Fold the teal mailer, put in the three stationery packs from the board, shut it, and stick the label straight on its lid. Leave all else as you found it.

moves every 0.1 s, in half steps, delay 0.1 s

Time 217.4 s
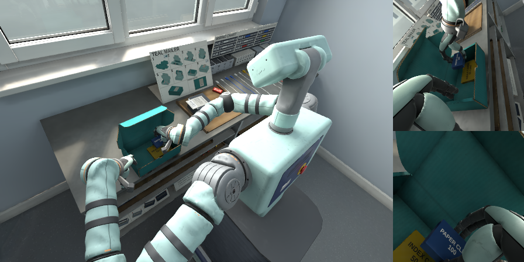C548 R486676393487598515435480573042t513509605i518563605m503564605e559635424 L465661339500600500482500402081t513511603i518411604m503411605e487623250

R496538507482500483500
R498552508480500482500
R500558504483500486500
R501548503489500492500
R502530501
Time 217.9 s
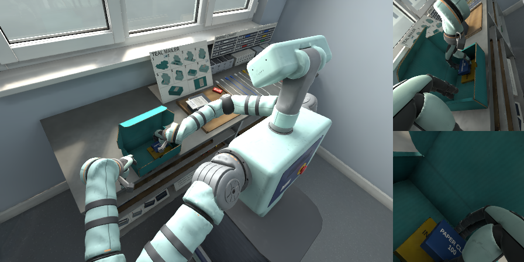C548 R485688394499600502433498574042t513509605i518563605m503564605e560638423 L464661339500600500482500402081t513511603i518411604m503411605e487623250

R503512499
hold
R503498499
hold
Rt500509499i499494499m500497499
Rt500503500i500498500m500499500
Rt500499500i500501500m500501500
Rt500499500
Rt500498500i500502500m500502500
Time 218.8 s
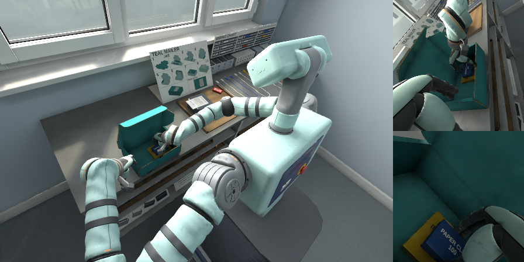C548 R485692394500600500433500574044t513508605i517564605m503565605e561640422 L464661339500600500482500402081t513511603i518411604m503411605e487623250

Rt500498500i500502500m500503500
Rt500495500i500508500m500508500
Rt500495500i500509500m500508500
Rt500498500
hold
R503490499
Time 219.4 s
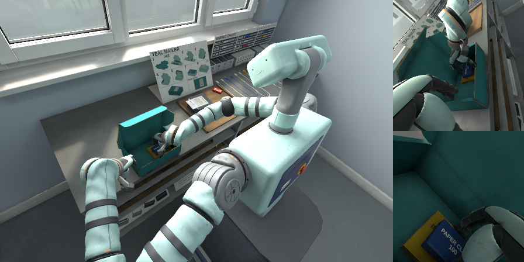C548 R485693394500600500433500574058t513503605i518573605m503573605e561640422 L464661339500600500482500402081t513511603i518411604m503411605e487623250

R503458499e494478508
R505426498504500502500e491466513
R513424493514500512500
R525438484523500521500
R554454475511500508500
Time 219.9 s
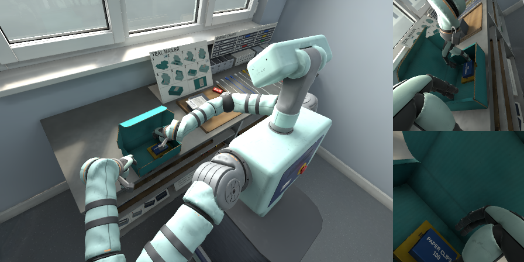C548 R486680394496600505433494574058t513504605i518574605m503574605e560635424 L464661339500600500482500402081t513511603i518411604m503411605e487623250

R582466474493500492500e521518520
R597480509488500489500e541516547
R601490549490502490500
R601496570493502492500
R594496578495500493500
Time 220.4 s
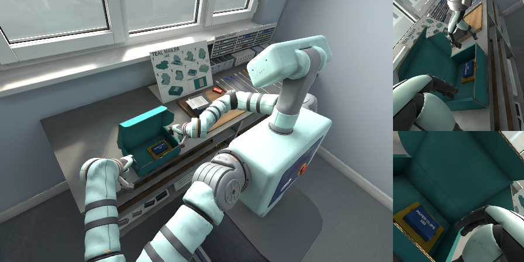C548 R507673395496600503433495574058t513504605i518574605m503574605e569638435 L464661339500600500482500402081t513511603i518411604m503411605e487623250

R579492590497496494500
R563490602498492495500
R553488608499492497500
R550486611500490500500
R547484611500490500500
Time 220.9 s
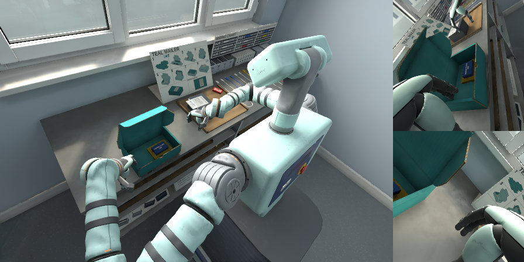C548 R525671417500600500430500572058t513504605i518574605m503574605e598637454 L465661339500600500482500402081t513511603i518411604m503411605e487623250

R547484611501490498500
R546484613503490499500
R544486612502490501500
R545486610500490500500
R548488610500488500500
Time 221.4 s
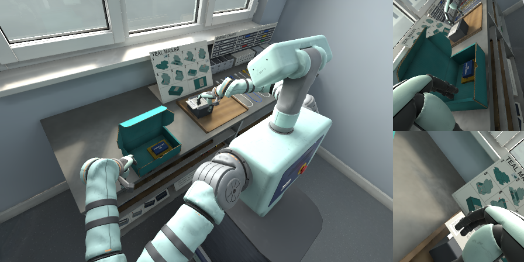C548 R538667452500600500423500564058t513504605i518574605m503574605e628629461 L465661339500600500482500402081t513511603i518411604m503411605e487623250

R546496609500488500500
R545506610502490501500
R545510610502490501500
R545510610502488501500
R545510610503488499500
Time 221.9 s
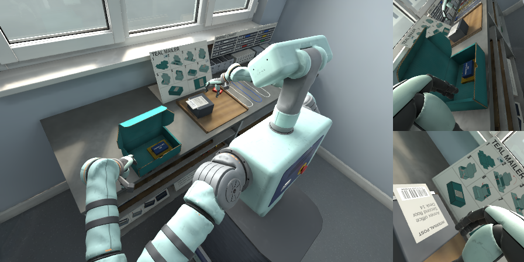C548 R550667480500600499417500556058t513504605i518574605m503574605e644621460 L465661339500600500482500402081t513511603i518411604m503411605e487623250

R546510609503490499500
R546510609502490501500
R544510608500490500500
R539510600501490498500
R533508586503490499500
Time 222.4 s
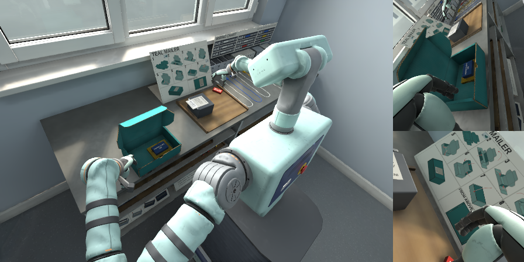C548 R563671514500600499412500547058t513504605i518574605m503574605e642622460 L465661339500600500482500402081t513511603i518411604m503411605e487623250

R519504549
hold
hold
R502496496
R501504498t500497500i500503500m500503500
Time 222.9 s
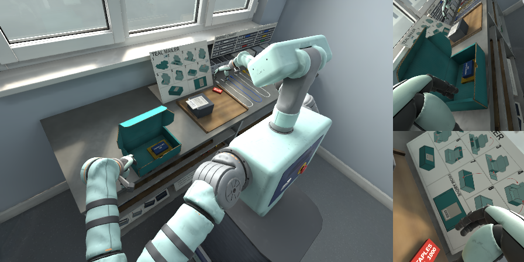C548 R568673526500600500410500543058t513504605i518574605m503574605e635625461 L465661339500600500482500402081t513511603i518411604m503411605e487623250

R499542497t500492500i500509500m500509500
R502578496t500489499i500511500m500512500
R502576496
R502558496i500504500
R502542496t500498500
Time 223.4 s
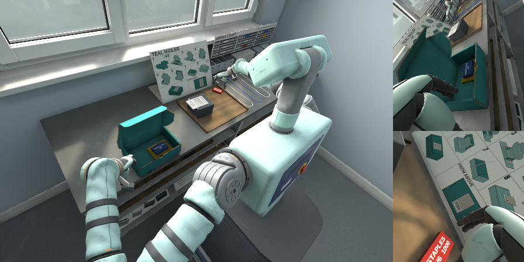C548 R568686526500600500410500543078t513494604i518586605m503585605e632631460 L465661339500600500482500402081t513511603i518411604m503411605e487623250

R502532496
R501518498
hold
hold
hold
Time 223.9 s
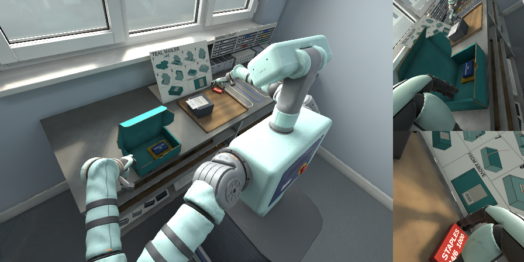C548 R568694526500600500410500543081t513492604i518585606m503586605e630635459 L465661339500600500482500402081t513511603i518411604m503411605e487623250

Rt500507500i500498499m500495500
hold
Rt500506500m500495500
Rt500505500i500501499m500495500
Rt500506500i500503498m500495500
Rt500506500m500495500
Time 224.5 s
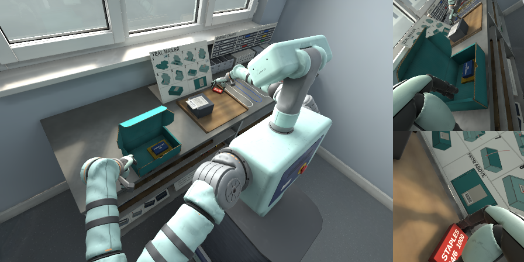C548 R568694526500600500410500543066t513501604i517579607m503580605e630635459 L465661339500600500482500402081t513511603i518411604m503411605e487623250

Rt500506500i500508498m500495500
Rt500502500m500499500
Rt500505500i500503499m500498500
Rt500510500i500497501m500497500
Rt500512500i500494502m500495500
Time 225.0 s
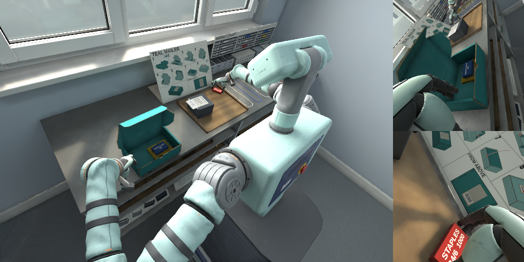C548 R568694526500600500410500543065t513504604i517585606m503578605e630635459 L465661339500600500482500402081t513511603i518411604m503411605e487623250

hold
R501476498i500496501m500492500
R501438498
R501406498t499509500
R502390496
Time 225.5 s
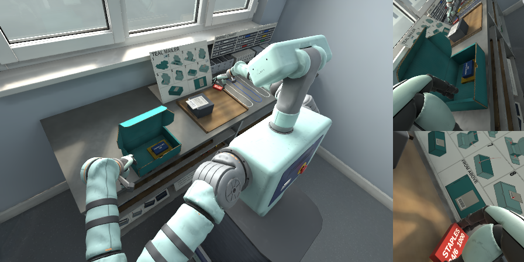C548 R568688526500600500410500543060t513507605i517581607m503578605e632632459 L465661339500600500482500402081t513511603i518411604m503411605e487623250

R500398491
R498420483500502500500
R490448460500506500500
R478474422500512500500
R472490396497514501500
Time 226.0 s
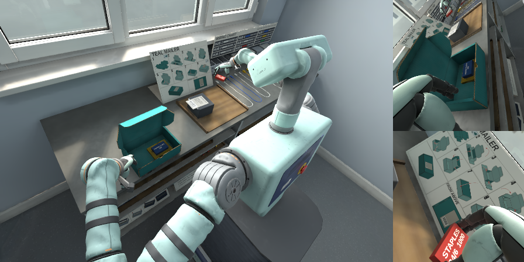C548 R566665519501600501411500546060t513506605i517580607m503578605e640621461 L465661339500600500482500402081t513511603i518411604m503411605e487623250

R470498386497516501500
R468502385499516502500
R467504387499516502500
R469504388498516499500
R469502388498516499500
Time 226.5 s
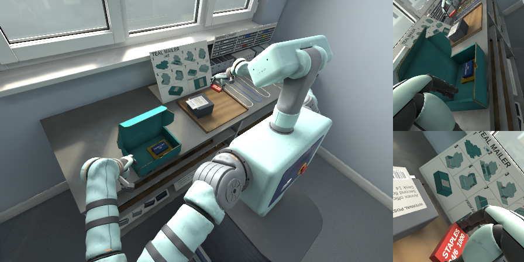C548 R557665488500600501420500559060t513506605i517580607m503578605e649617458 L465661339500600500482500402081t513511603i518411604m503411605e487623250

R467500387497518501500
R469500388497518501500
R469502388499516502500
R468502390500516500500
R476500417498514499500
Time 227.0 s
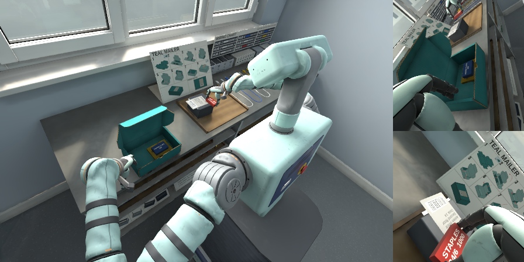C548 R548666457500600501430499572060t513506605i517580607m503578605e639623460 L465661339500600500482500402081t513511603i518411604m503411605e487623250

R490498460
hold
hold
hold
hold
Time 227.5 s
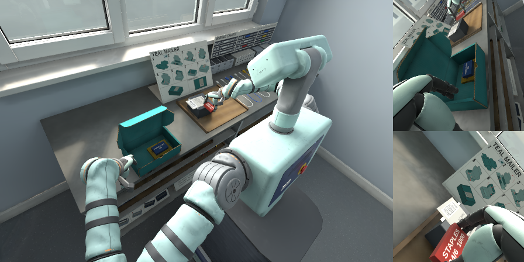C548 R546666449500600500433500575060t513506605i517580607m503578605e630627461 L465661339500600500482500402081t513511603i518411604m503411605e487623250

hold
R503498499
hold
R503498499t498510499m501492499
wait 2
B499503500
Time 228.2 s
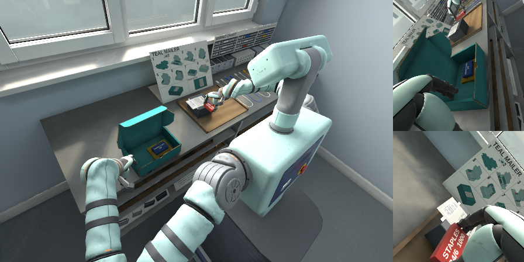C548 R546667449500600500433500575060t512506604i517580607m503578605e631627461 L465661339500600500482500402081t513511603i518411604m503411605e487623250

B495512500
Rt501510500 B490525500
B486538500
B483547500
B480553500
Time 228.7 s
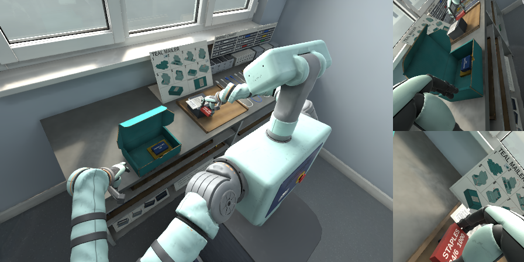C548 R540667438500600500433500575060t512506604i517580607m503578605e625627452 L458661327500600500482500402081t513511603i518411604m503411605e482623240

B479555501
B480553501
B482548500
B485540500
B488530500
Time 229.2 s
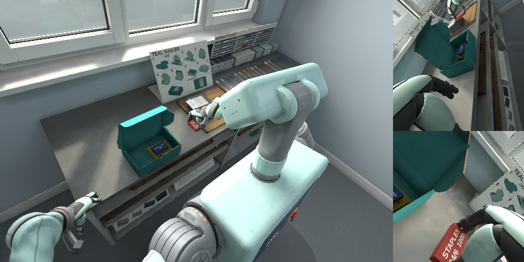C548 R525666413501600500433500575060t512506604i517580607m503578605e610627425 L444661302500600501482501402081t513511603i518411604m503411605e466623213

B493517500
hold
hold
hold
hold
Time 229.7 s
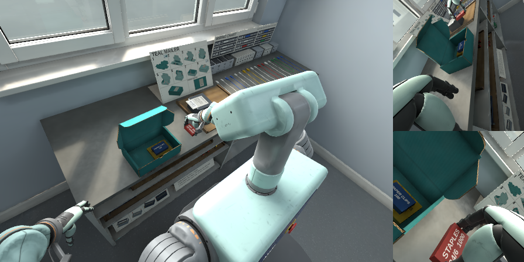C548 R521667406500600500433500575060t512506604i517580607m503578605e606627417 L440661295500600500482500402081t513511603i518411604m503411605e462622206

hold
hold
hold
hold
R467508473503500504500
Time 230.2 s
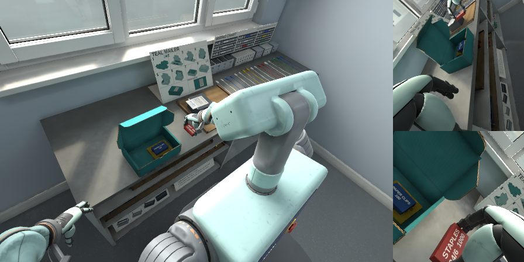C548 R521667405501600500433500575060t512506604i517580607m503578605e605627417 L440661294500600500482500402081t513511603i518411604m503411605e462623205

R428518443504500505500
R416520432506500506500
R415518434506500506500
R412518439505500507500
R409516449509500509500
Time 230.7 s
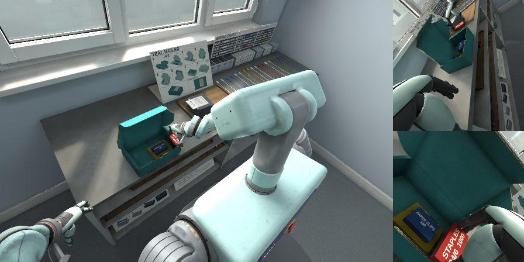C548 R501672391497600504434494575060t512506604i517580607m503578605e583636414 L439661294500600500482500402081t513511603i518411604m503411605e462623206

R406510459510500510500
R404508464510500510500e412506457
R403508468509498512500e419496456
R412510473508498511500e431494456
R447532489496500498500e457498470
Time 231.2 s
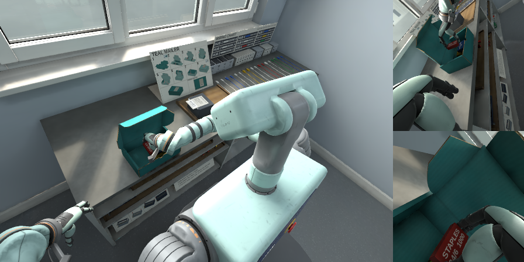C548 R473676380489598513434482573060t512506605i517580607m503578605e558641401 L439661294500600500482500402081t513511603i518411604m503411605e462623206

R480556503484500487500e485506485
R495566509481500485500e496510491
R501566507482500488500
R503550504489500492500
R503532499t501511500i499499500
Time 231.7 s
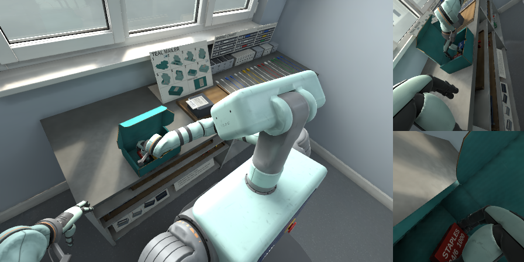C548 R468693380500600501434499575060t513506605i517580607m503578605e552643396 L440661295500600500482500402081t513511603i518411604m503411605e462623206

R504514497
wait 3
Rt500505500m500496500
Rt500501500i500501500m500500501
Rt500499500m500501500
Rt500499500i500502500m500502500
R502498501t500498500m500502500
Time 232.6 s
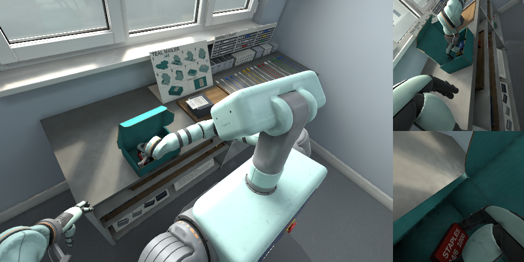C548 R468696380500600500434500575062t513505605i517581607m503579605e552644394 L440661294500600500482500402081t513511603i518411604m503411605e462623206

Rt500497500m500503500
Rt500496500m500503500
hold
hold
Ri500502500
R503476499
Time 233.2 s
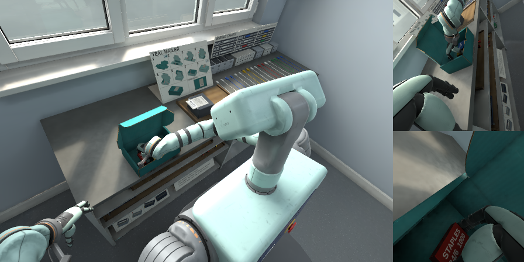C548 R468696380500600500434500575068t513501605i517581607m503583605e552644394 L440661294500600500482500402081t513511603i518411604m503411605e462623206

R503438499t500499500i500502499m500501500
R508416498507500508500t500495500i501504499e499472518
R516416495521500520500i501505499e507480520
R539434503524500519500e527494526
R575460517510500507500e555502537
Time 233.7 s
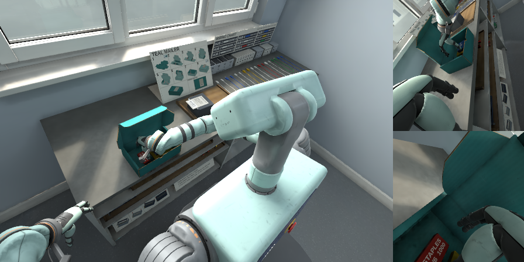C548 R469683380495600504434493575074t513498605i517584606m503583605e553640398 L440661294500600500482500402081t513511603i518411604m503411605e462623205

R598476528497500496500i500499500e576500545
R606484532491500491500i500498500e585496545
R604488538490500490500e589490541
R600492547490500490500e597480539
R595496556491500491500i500503499
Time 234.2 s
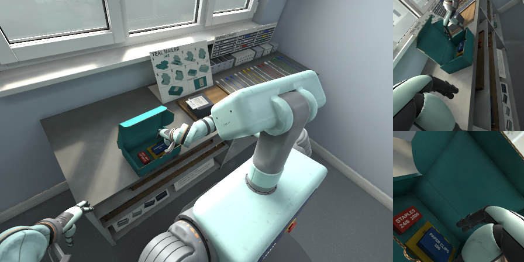C548 R494673387493600507434490574075t513495605i517582606m503584605e574639410 L440661295500600500482500402081t513511603i518411604m503411605e462623206

R593496564493502492500
R588498565495502493500
R579498561496500495500
R557496542497500496500
R526496519
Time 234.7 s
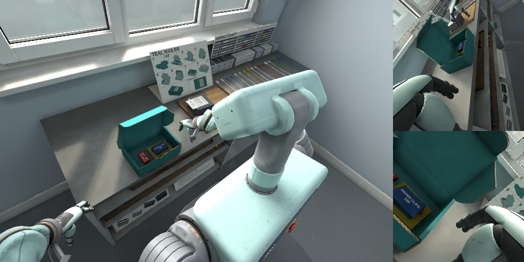C548 R518673403499600501433499575074t513495605i517581607m503584605e603631416 L440661294500600500482500402081t513511603i518411604m503411605e462623205

R507498504
hold
hold
R491490513484494512500t500505500i500501499m500494500 L499494540503494481500t499490501i500505501m500507500
R480480528469488524500t500511500i500495499m500489500 L492492582505488462500t499484501i500511501m500512500
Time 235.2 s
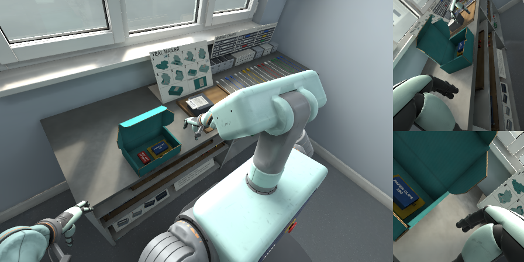C548 R521673406500600500433500575074t513495605i517581607m503584605e607629416 L440661294500600500482500402081t513511603i518411604m503411605e462623206

R477476538464486528500t500511500m500488500 L488490598504484454500t500485501i500512501m500513501
R476476537466486529500t500510499m500488500 L490490599506482455500t500488500i500512500m500513500e435504579
R478474533465486531500t500509500i501495499m500495500 L491490597508482456500t500490500i500511500m500512500e448530581
R478476532465486531500t500504500i500491499m500495500 L492492595508484456500t500494500i500510500m500510500e456548585
R478476533465486531500t499500500i500495500m500499500 L494492596506484455500t500495500i500504500m500505500
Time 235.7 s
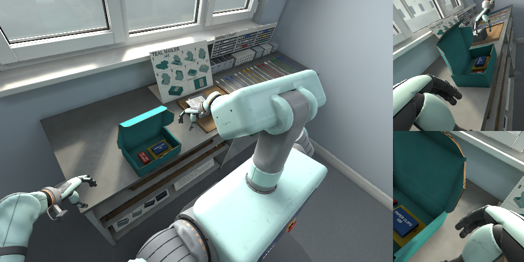C548 R514668413481594471425505566052t513508604i517576606m503570605e616626415 L438660317535594506496508400055t513493605i517426606m503426605e444621225

R475478534465488531500t500507499m500496499 L494492599506484455500t500499500i501500500m501500500
R475478534466488529500t500501500i500498500m500498500 L493492601508484456500t500494500i500503500m500501500
R476478532466486529500t500505500i500495500m500498500 L494494599508482456500t500499500i500502500
R474478531466486529500t501513498i500488498m500495499 L494494599506482455500t500496500i500504500m500502500
R475480530468486530500t500501500i500499500m500499500 L495494597506484455500t500501500i500501500
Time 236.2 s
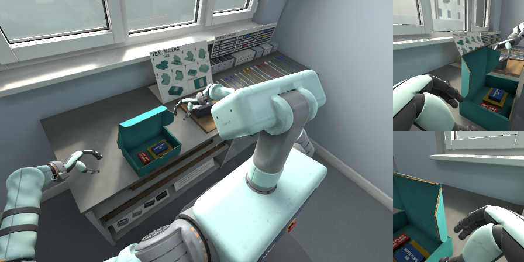C548 R506661422462567437415502553041t513513604i517567605m503566605e612633414 L436657347571567520517511402040t513486605i518434606m503433605e437635249

R473480529467486532500t500497500i500501500m500501500 L495494597506484455500
R475480525467488528500 L496494591506484460500t500502500
R486486513480494516500 L500496555504488475500
L504496518
R502494496
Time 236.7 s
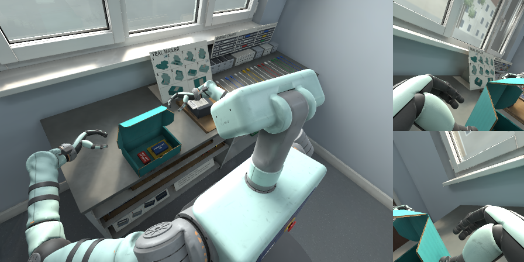C548 R499656429458537417410495544038t513514604i518565605m503565605e598643411 L435656371587538531531506405039t513487605i518435606m504434605e439644270

hold
R497498496500500500500 L504498502
R482500483 L518500517
R467498469 L536498531
R462496461 L543496534
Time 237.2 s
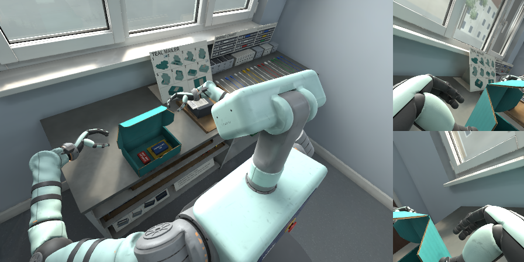C548 R498656428457536417410494544039t513514604i518565605m503565605e597644411 L436656372587536533533506406040t512487605i518435606m504434605e439645271

R461496459500500500500 L544494533
R460496460 L546494534498500499500
R464496462502500501500 L543496530500500500500
R488500464511500508500 L536502508511500508500
R514506469520500518500 L529506484522500519500
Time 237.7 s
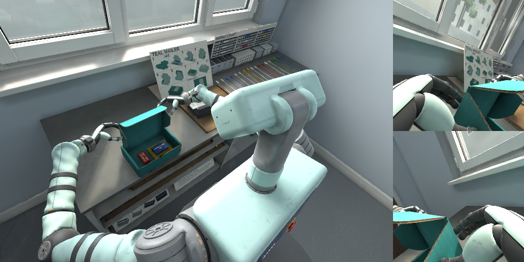C548 R486656417458536417410494543040t512512604i518565605m503565605e591645410 L448656383587536532533505406041t512488605i518435606m504434605e440646277

R525510470524500522500 L529510472524498522500t500498500
R525512470524500522500 L526512473524498522500
R520514475524500522500 L521514477526500523500
R518518480524500522500 L519520481526502523500
R517522482524500522500 L518522483525500520500e533536486
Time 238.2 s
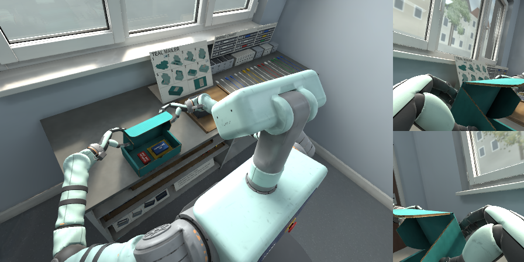C548 R491659410450545426414468539040t513513604i518566605m503565605e599655403 L454659377579545542530533410040t513487605i518434606m504434605e447656268

R515522481523500524500t500500501 L517522482525500520500e534536487
R514520483524500522500 L516520483524500522500
R514522483524500522500 L515522485524500522500i500502499
R513522484524500522500t499501500 L515522485524502522500
R510522485524500522500 L515524485524502522500
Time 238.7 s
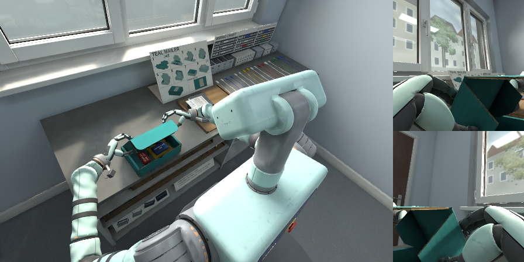C548 R495666406439549438424442529041t513513605i518567605m503565605e602666393 L458666373569549554520558421041t513487605i518433605m504434605e457666264

R510522485526500523500i500498500 L514524487524500522500i500502500
R510522485523500521500 L513520489524500519500i500503500
R507512490514500512500 L508512493516500513500
R502502496
hold
